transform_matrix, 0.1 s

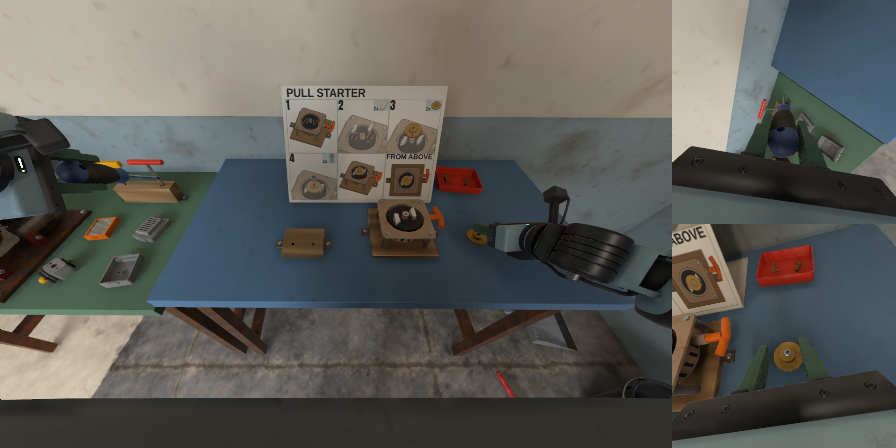R 545 -370 53, 76 4 -65, 5 -100 0, 40. L 488 382 256, 75 11 -65, -64 -12 -76, 33. Base. Head 0 50. Camera 203 0 472, 64 0 -76, 0 -100 0
right matrix: 0.647 0.055 0.761 0.545 0.039 -0.998 0.038 -0.370 0.762 0.005 -0.648 0.053; gripper: 0.040
left matrix: 0.163 -0.637 0.753 0.488 -0.986 -0.119 0.113 0.382 0.017 -0.762 -0.648 0.256; gripper: 0.033
base: 0.000 0.000 0.000
head: -0.001 0.871

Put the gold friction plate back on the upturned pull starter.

right matrix: 0.644 0.054 0.763 0.545 0.039 -0.999 0.037 -0.369 0.764 0.006 -0.645 0.051
left matrix: 0.163 -0.636 0.754 0.488 -0.986 -0.118 0.114 0.382 0.017 -0.763 -0.647 0.257; gripper: 0.024
